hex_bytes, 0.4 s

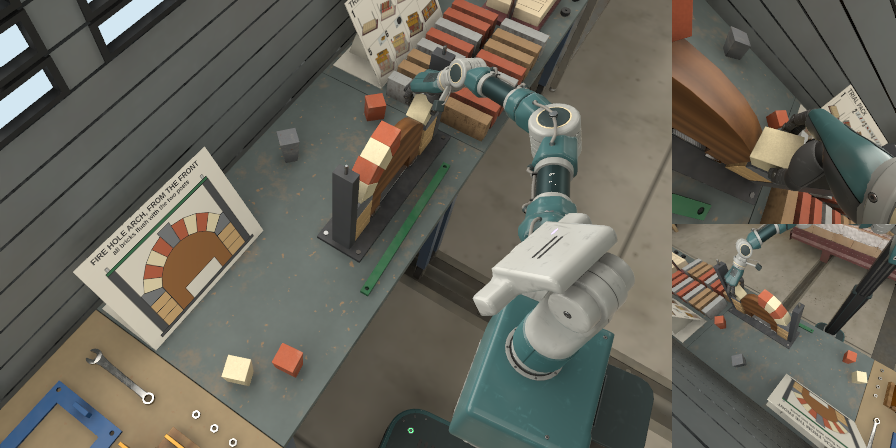R 244 1174 1079, 9 99 13, -83 0 56, 50, tips 15 14 124, 23 78 125, 6 79 125, -10 43 56, -22 41 51. Base. Camera 1369, 0 86 51, 100 -1 0

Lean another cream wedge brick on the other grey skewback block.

8077F38558027A07FEA2E800800800800800800800800800800800800800800800800800800
